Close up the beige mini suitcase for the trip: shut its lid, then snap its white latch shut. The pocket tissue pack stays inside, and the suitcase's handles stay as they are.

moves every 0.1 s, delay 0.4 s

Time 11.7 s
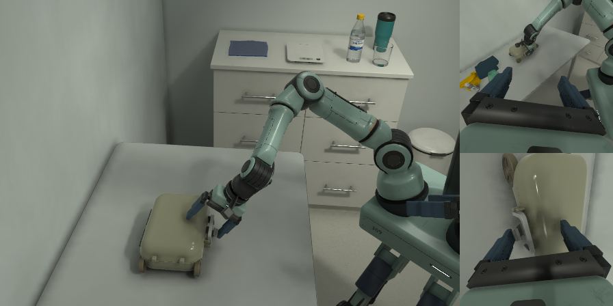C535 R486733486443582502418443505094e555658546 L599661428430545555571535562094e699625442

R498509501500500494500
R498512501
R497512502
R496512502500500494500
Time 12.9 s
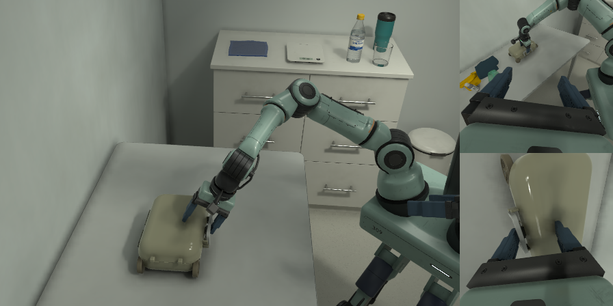C535 R482731485455589502411455506073e551662543 L600661428430545555570535562094e699625442

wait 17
R501512503500501493510
R503510503500501495504
R504504502500501499500
R508501501501500502506e503496505
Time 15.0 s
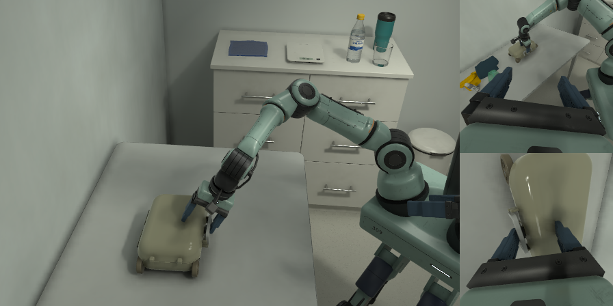C535 R482731486455590502411455505073e551663543 L600661428430545555570535562094e699625442

R511494501501500504516
R520478499501500507500
R530463497501500509500
R536454497501500510500
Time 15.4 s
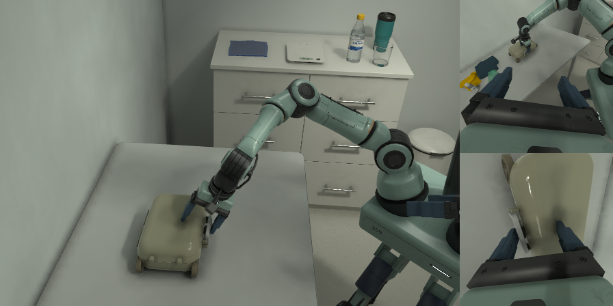C535 R483732486455590502411455506077e551662543 L599661428430545555571535562094e699625442

R535455497501500510500
R527462499501500508500
R520472499501500505500
R511484499
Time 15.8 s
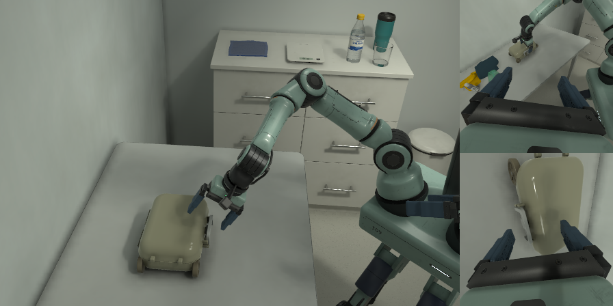C535 R490724486448585503415448505094e556655545 L599661428430545555571535562094e699625442

R505493499
hold
hold
hold
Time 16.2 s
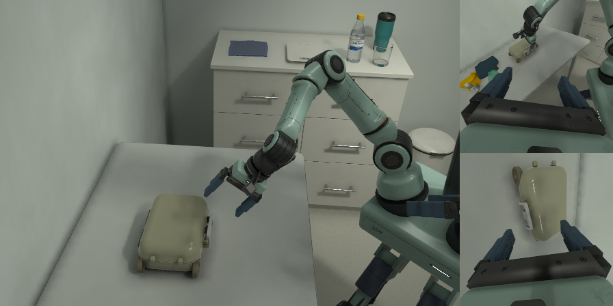C535 R499711485440580504420440505094e568641546 L599661428430545555571535562094e699625442

hold
hold
hold
hold
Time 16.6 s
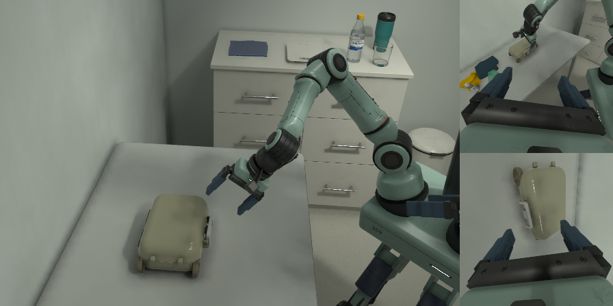C535 R500710485440580504420440505094e569640545 L599661428430545555571535562094e699625442

hold
hold
hold
hold
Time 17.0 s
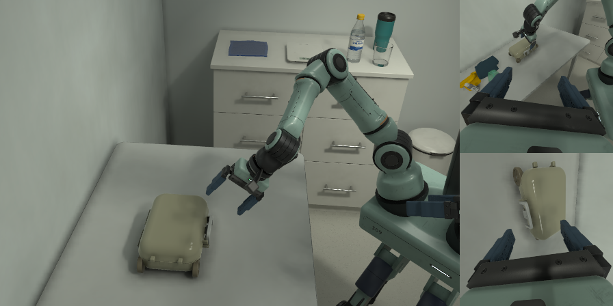C535 R500710485440580504420440505094e569640545 L599661428430545555571535562094e699625442

hold
hold
hold
hold
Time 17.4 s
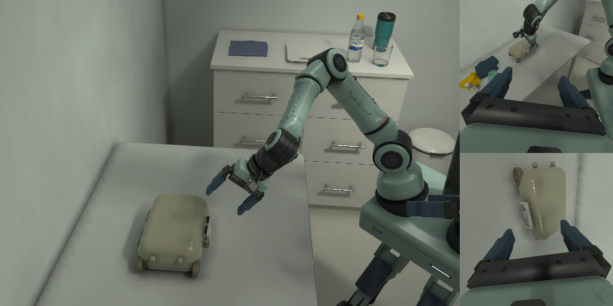C535 R500710485440580504420440505094e569640545 L599661428430545555571535562094e699625442

done
